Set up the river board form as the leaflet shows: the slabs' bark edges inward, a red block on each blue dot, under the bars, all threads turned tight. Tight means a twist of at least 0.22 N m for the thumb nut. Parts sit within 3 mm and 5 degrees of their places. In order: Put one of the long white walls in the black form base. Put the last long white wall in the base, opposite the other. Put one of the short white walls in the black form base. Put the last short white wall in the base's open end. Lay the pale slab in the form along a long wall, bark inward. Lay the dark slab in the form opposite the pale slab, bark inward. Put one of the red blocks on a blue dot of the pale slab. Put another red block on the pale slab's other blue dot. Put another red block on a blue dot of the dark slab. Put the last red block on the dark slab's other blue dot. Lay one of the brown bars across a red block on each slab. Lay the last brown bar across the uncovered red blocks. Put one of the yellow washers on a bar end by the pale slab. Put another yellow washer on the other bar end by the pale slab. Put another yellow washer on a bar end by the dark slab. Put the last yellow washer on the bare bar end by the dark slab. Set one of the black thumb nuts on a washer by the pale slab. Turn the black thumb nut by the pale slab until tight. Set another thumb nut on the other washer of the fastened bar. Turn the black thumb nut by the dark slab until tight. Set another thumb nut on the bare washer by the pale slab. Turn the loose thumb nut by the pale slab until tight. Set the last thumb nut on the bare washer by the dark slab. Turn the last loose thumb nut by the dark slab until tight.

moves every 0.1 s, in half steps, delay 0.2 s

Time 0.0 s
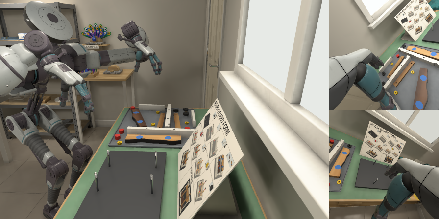C521 R416576459500600500589501453119t521486652i530630654m506630655e303575421 L474568584500600500412500547119t522514652i530370654m506370654e454559703

hold
R500496500 L500498500
R500490500e503494501 L500490500e504502494
R500480500e501488502 L498480501e505502490
R500472500e501478504 L498472501e505494490
R498464501e499470503 L498464501e503484490
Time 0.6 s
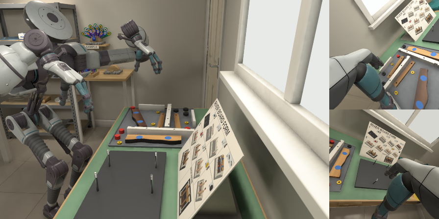C521 R416573459500600501589501453119t521486652i530630654m506630655e304573421 L474566584500600500412500547119t522514652i530370654m506370654e455559702

R498458501e501462504 L500456500e503476490
R500448500e501458504 L500450500e502470489
R500442500499500498500e505454502 L500444500e503468486
R500446500e505458502 L500446500499500498500e504470488
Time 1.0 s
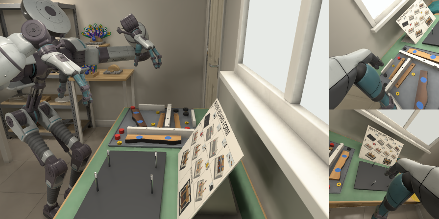C521 R415562459500600500588500453119t521486652i530630654m506630655e304566422 L474555584500600500412500547119t522514652i530370654m506370654e456555700

R500460500e503464503 L500458500e501474491
R500464500e501466504 L500464500e500474494
R500458500e501460504 L500458500e500468494
R500458500e499458503 L500458500e500466494
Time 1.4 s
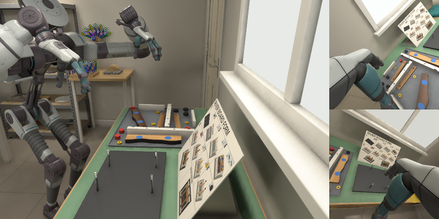C521 R416553459500600500588500453119t521486652i530630654m506630655e305557422 L474545584501600500412501547119t522514652i530370654m506370654e456549698

R500460500e499460503 L500462500e499468496
R500462500e499462503 L500462500e499466496
R500464500e499464503 L500464500e499468496
R498462501e499466503 L500462500e500470494
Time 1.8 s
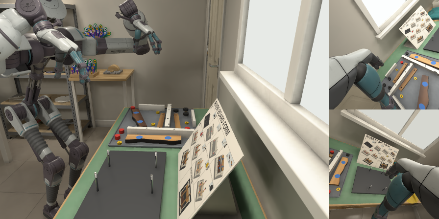C521 R416544459500600500588500453119t521486652i530630654m506630655e305549423 L474537584501600500412501547119t522514652i530370654m506370654e456541697

R500462500e497462503 L500464500e497470497
R500458500e495456504 L500458500e495464498
R500454500e495452504 L498454501e495458498
R498450501e495450504 L498452501e495456498
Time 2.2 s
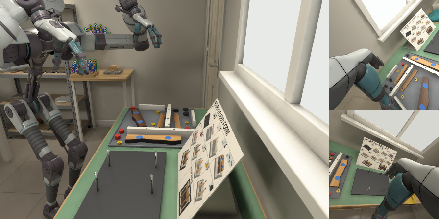C521 R415537459500600500588500453119t521486652i530630654m506630655e304541423 L474530584501600500412501547119t522514652i530370654m506370654e455535696

R498452501e495452504 L498452501e495458498
R501456502499500498500e493454505 L500456500e493460498
R501456502e491452505 L500456500499500498500e492460501
R500460500e491454505 L500460500e490460502
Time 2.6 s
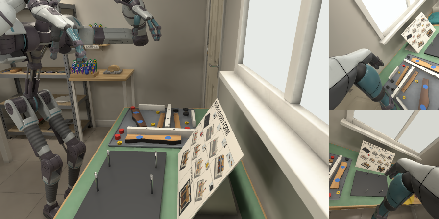C521 R415527459501600500588499453119t521486652i530630654m506630655e303530424 L473519585501600500412501547119t522514652i530370654m506370654e454525695

R497460499e492456507 L498460501e489462500
R498456501e490450508 L498456501e489458500
R500454500e490448508 L500454500e487456501
R500460500e489452511 L500460500e485460501
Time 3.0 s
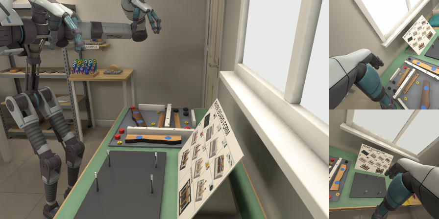C521 R415516459501600500588499453119t521486652i530630654m506630655e302520426 L473509585502600499412502547119t522514652i530370654m506370654e452517695

R500460500e487450511 L500460500e484460502
R500460500e485448512 L500462500e481460501
R500468500e486452514 L500468500e479464502
R502476499500500500500e482458515 L502478499501500502500e477470502
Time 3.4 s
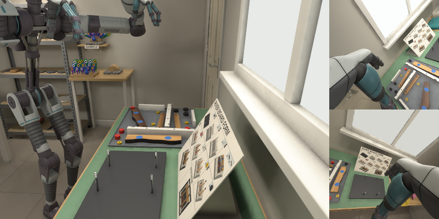C521 R415509459501600500588499453119t521486652i530630654m506630655e299509428 L473502585501600499412501547119t522514652i530370654m506370654e449508695

R502490499501500502500e486468514 L504488499e480482499
R502500499e493484509 L504498499e490498495
R504510499501500502500 L504508499501500502500e498510494
R504504499 L504504499
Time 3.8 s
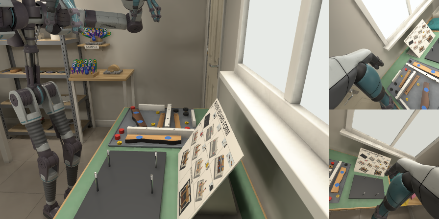C521 R415507459499600501588501453119t521486652i530630654m506630655e297503431 L474500585500600500412500547119t522514652i530370654m506370654e445504695

hold
hold
hold
L496496501
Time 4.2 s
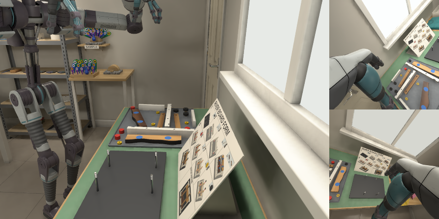C521 R416507459499600501588501453119t521486652i530630654m506630655e297503431 L474500584499600500412499547119t522514652i530370654m506370654e445505695

B501498501
B503495503
B505491505
B506488507
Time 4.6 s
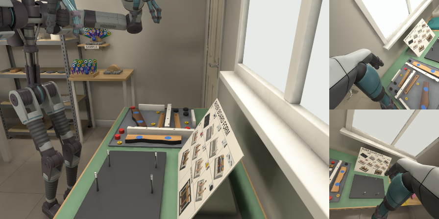C521 R417507458500600500589501454119t521486652i530630654m506630655e298503430 L474500584500600500411500546119t522514652i530370654m506370654e445505694

B507485508
B509483509
B511480511
B513478513
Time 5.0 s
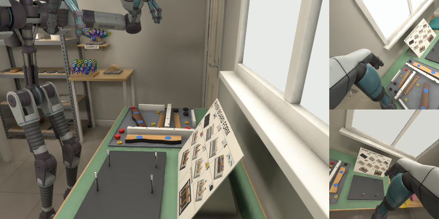C521 R420507453500600500590501456119t521486652i530630654m506630655e301503423 L474499581500600500410500544119t522514652i530370654m506370654e442505691

B514475515
B515473516
B516470517
B517468517
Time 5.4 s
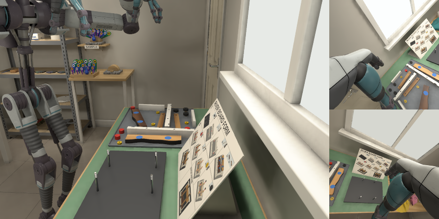C521 R427507446499600500592501460119t521486652i530630654m506630655e309503411 L476500576500600500408500540119t522514652i530370654m506370654e439505684

B518466519
B519465520
B520464521
B521463521
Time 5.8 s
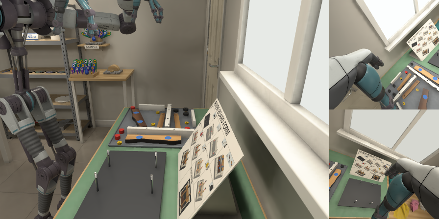C521 R435507436500600500594501465119t521486652i530630654m506630655e320503395 L477499568500600500406500535119t522514652i530370654m506370654e434505675

B521462522
B522461522
B522460523
B522459523
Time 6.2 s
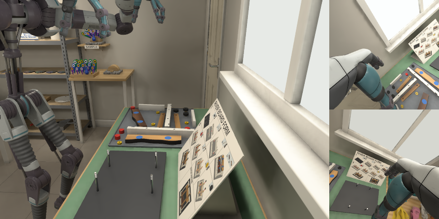C521 R445507427499600500596501471119t521486652i530630654m506630655e334503378 L479500562500600500404500529119t522514652i530370654m506370654e430505665

B522460523
B522460522
B522461522
B521461522
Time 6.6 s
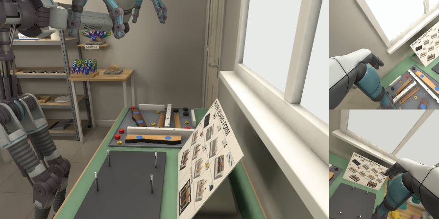C521 R457507417499600500597501477119t521486652i530630654m506630655e349503360 L481499553500600500403500523119t522514652i530370654m506370654e425505653

B521462522
B520463521
B519465520
B518467519
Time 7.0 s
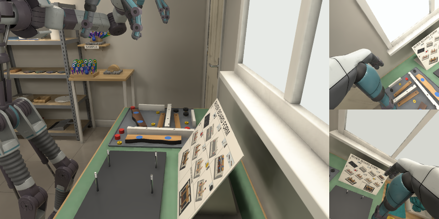C521 R470507407499600500599501484119t521486652i530630654m506630655e365503345 L485499545500600500401500516119t522514652i530370654m506370654e422505642

B518468518
B517470517
B515472516
B514475515
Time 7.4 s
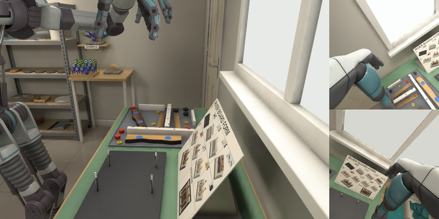C521 R481507401499600500599501490119t521486652i530630654m506630655e379503332 L488499539500600500401500511119t522514652i530370654m506370654e420505632

B512477513
B511480511
B509482510
B508485509
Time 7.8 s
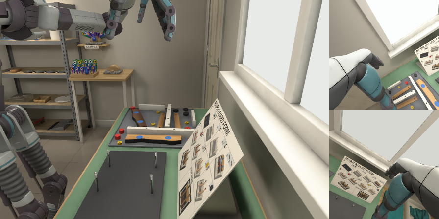C521 R487507397499600500600501493119t521486652i530630654m506630655e390503324 L490499535500600500400500507119t522514652i530370654m506370654e419505625

B506488507
B505491505
B503494503
hold
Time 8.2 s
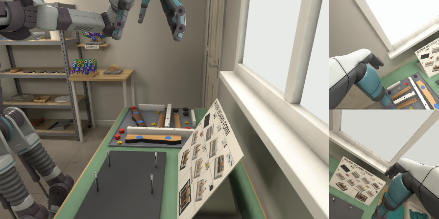C521 R492507395499600500600501495119t521486652i530630654m506630655e396503320 L492499533500600500400500505119t522514652i530370654m506370654e418505621

hold
hold
hold
hold
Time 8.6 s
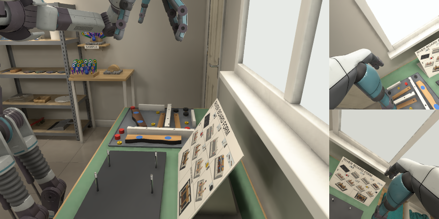C521 R492507395499600500600501495119t521486652i530630654m506630655e396503319 L491499533500600500400500505119t522514652i530370654m506370654e418505621

hold
hold
Li501500500
Li502500500m501500500
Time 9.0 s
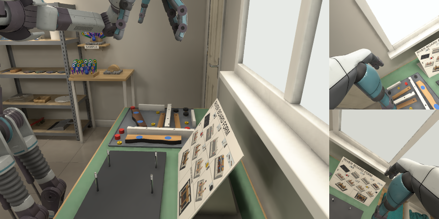C521 R492507395499600500600501495119t521486652i530630654m506630655e396503319 L492499533500600500400500505119t522514652i530371654m506370654e418505621

Li503500500m502500500
Lm503500500
hold
hold
hold
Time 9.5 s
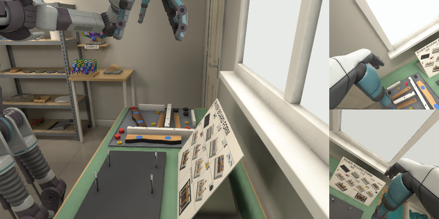C521 R492507395499600500600501495119t521486652i530630654m506630655e396503319 L491499533500600500400500505119t522514652i533371654m508370654e418505621

hold
R491500491 L502520506t500498501i501505501m500503500
R483500481 L505542512t500494501i501509501m500506500
R478500474 L507564519t500491501i500511500m500509500
R476498474 L508576523t500489501i500510500m500510500
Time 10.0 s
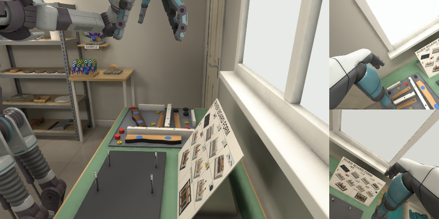C521 R490507393499600500600501495119t521486652i530630654m506630655e394503318 L492504534500600500400500505117t522512652i534376655m509373654e416507622

R474498474 L512592529t500489501i500510500m500511500
R474500472 L514602531i500510500m500511500
R474500470 L514604531i500510500m500511500
R472500466 L514604531t500499498i500510500m500511500e448520526
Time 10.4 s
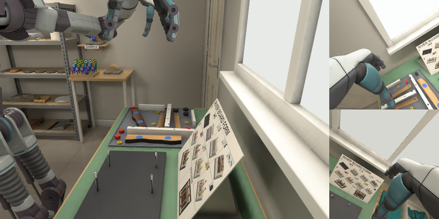C521 R485507387500600500600500495119t521486652i530630654m506630655e386501314 L494522540499600500400499505089t522497655i534390655m509387654e407514628

R469500464 L514604529500502498500t500495499i500511500m500510500
R467500464 L512604529t500492499i500511500m500510500
R467500464 L512606529t499490500i500511500m500511500
R467500464 L512606529t499490500i500506500m500511500
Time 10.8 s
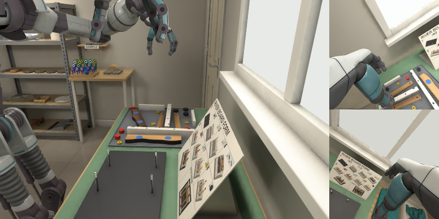C521 R479507380500600500600500495119t521486652i530630654m506630655e375499309 L497545546500600500400500506070t522492653i534404655m509400654e397518632

R467500462 L514606529t500489500i500505500m500510500
R467500462 L514604531t500489500i500504500m500505500e473516508
R467500462 L512604529t500489500m500503500e477516506
R467500464 L512604529t500498500m500502500e480520503
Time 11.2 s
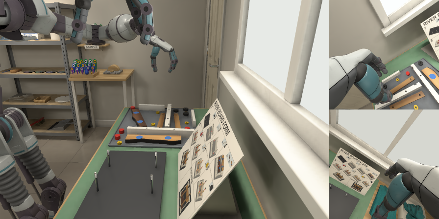C521 R472507373500600500600500495119t521486652i530630654m506630655e362496306 L500564552499600500400499506049t521481653i534411655m509412655e391523634

R468498466 L512604529t501488498i499508499m500508498
R470498468 L514604529500502498500t500499500i500501500m501500500
R474502468 L512608527m500499500
R476500470 L512602527t499501501m500496501
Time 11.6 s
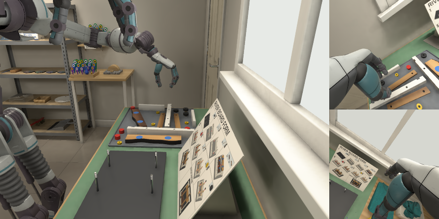C521 R465506364500600500600500495119t521486652i530630654m506630655e349491304 L503589559500600500400500507032t522470652i533418654m509418653e387528634

R476500472 L510590525i500498500
R476500474 L509580521t500498500
R478500474 L509566517e501518492
R480500476 L505552512
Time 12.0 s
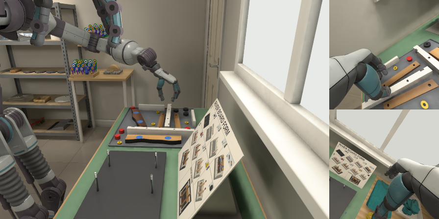C521 R460507359500600500600500495119t521486652i530630654m506630655e338486303 L505607563500600500400500507037t521471653i533414655m509414654e386534632

R487500485 L503526508
L502510502
hold
hold
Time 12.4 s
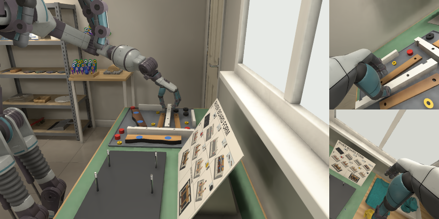C521 R456506355500600500600500495119t521486652i530630654m506630655e333484303 L505616566500600500400500507037t521471653i533414654m509414654e386536631

L496522496
L494542494
L494552494
L498544498
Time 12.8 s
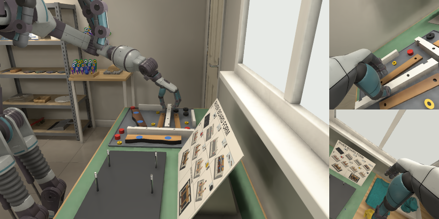C521 R457506355500600500600500495119t521486652i530630654m506630655e333484303 L505621565500600500400500507037t521471653i533414654m509414654e386538630

L500536500
L500528500
L498514498
hold
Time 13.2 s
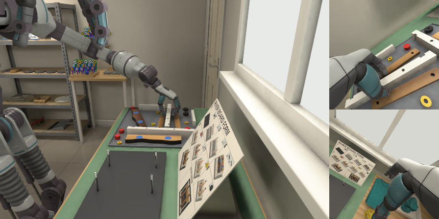C521 R457506355500600500600500495119t521486652i530630654m506630655e333484303 L505628565500600500400500507037t521471653i533414654m509414654e386542628

hold
Lt500498500i500501500m500502500
Lt500495500i500504500m500505500
Lt500495500
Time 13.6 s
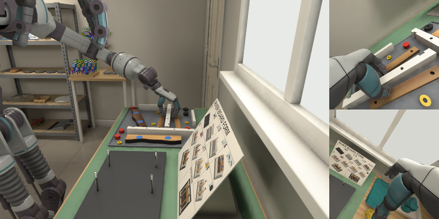C521 R457506355500600500600500495119t521486652i530630654m506630655e333484303 L505629564500600500400500507035t521470653i533414654m509415654e386542628

Lt500495500i500505500m500505500
Lt500496500i500505500m500505500
Lt500496500i500505500m500505500
Lt500496500i500505500m500505500
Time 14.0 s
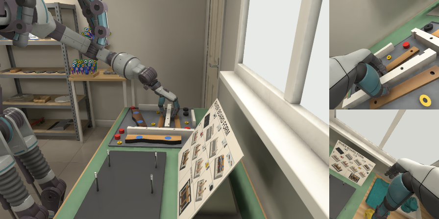C521 R457506355500600500600500495119t521486652i530630654m506630655e333484303 L505629564500600500400500507023t521464653i533421655m509421655e386542628

Lt500499500i500501500m500501500
Lt501489496i499504498m500505497
L500502500t502478493i499509497m499510495
Lt503471490i498513496m499514494
hold
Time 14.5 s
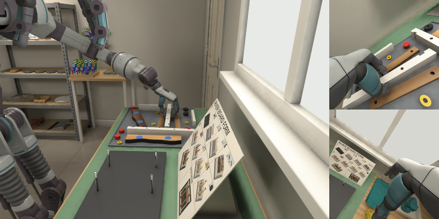C521 R457506355500600500600500495119t521486652i530630654m506630655e333484303 L505629564500600500400500507019t522462653i533422654m509423654e386543628

Li498513495
hold
Li499513496
L500496500
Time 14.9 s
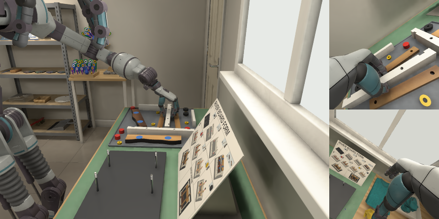C521 R457506355500600500600500495119t521486652i530630654m506630655e333484303 L505629564500600500400500507018t522462653i533423654m509423654e386543628

L500482500
L500464498
L499444492
L492432477
L480440448e510486503
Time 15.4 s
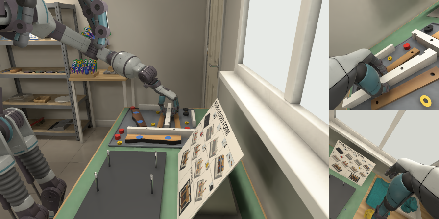C521 R457506355500600500600500495119t521486652i530630654m506630655e333484303 L505624564500600500400500507018t522461653i534423654m509423654e386540629

L468458419e515504493
L461474403e517520483
L461476399e520528475
L461476399e524532470
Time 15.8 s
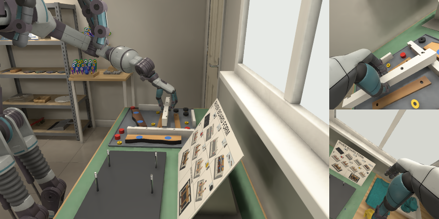C521 R457507355499600500600501495119t521486652i530630654m506630655e333484303 L500614552500600500400500507018t522461653i534423654m509423654e388540628

L457482399500498502500e527538466
L457484399e531540462
R500500500 L461482397e533540456
L461484397e533542452
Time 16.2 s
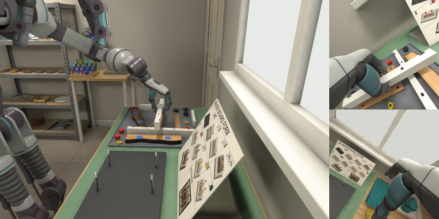C521 R457506355499600500600501495119t521486652i530630654m506630655e333484303 L491609530500600500400500506018t522461653i534423654m509423654e393548622

L459484399e536544446
L457486399e536546442
L459486397e539546435
L461484397e539546429
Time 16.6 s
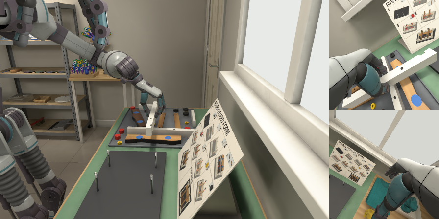C521 R457507355499600500600501495119t521486652i530630654m506630655e333484303 L481606506500600500400500506018t522461653i534423654m509423654e400558610

L459488397500500500500e537546424
L459490397e536544420
L459488397e536542414
L457490399e533540410
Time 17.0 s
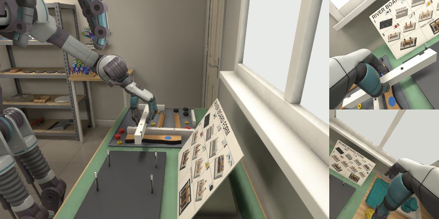C521 R457507355499600500600501495119t521486652i530630654m506630655e333484303 L474604487500600500400501506018t522461653i534423654m509423654e408567594

L457492399e531538408
L459490397e529534404
L459494397500500500500e527532400
L459494397e523528397
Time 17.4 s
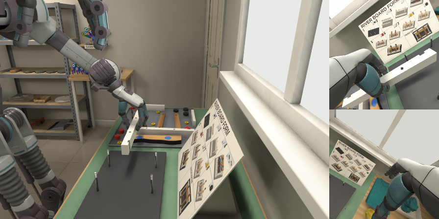C521 R457506355499600500600501495119t521486652i530630654m506630655e333484303 L465602465501600500400501506018t522461653i534423654m509423654e414575575

L459494399e517524397
L461494403e513520401
L462496409e509516408
L468498421e506512422
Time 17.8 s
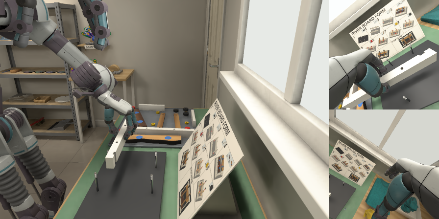C521 R457506355500600500600501495119t521486652i530630654m506630655e333484303 L456601441501600500400501506018t522461653i534423654m509423654e418581553

L474498436e503508436
L481502455e501508454
L486500469498500500500e500506470
L491498481
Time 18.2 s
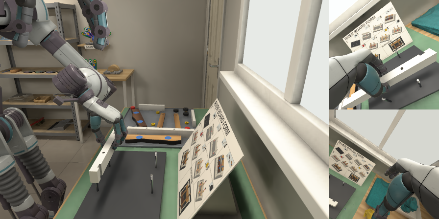C521 R457507355499600500600501495119t521486652i530630654m506630655e333484303 L450601428501600500400501506018t522461653i534423654m509423654e419583539

L497498492
L498500498
hold
hold
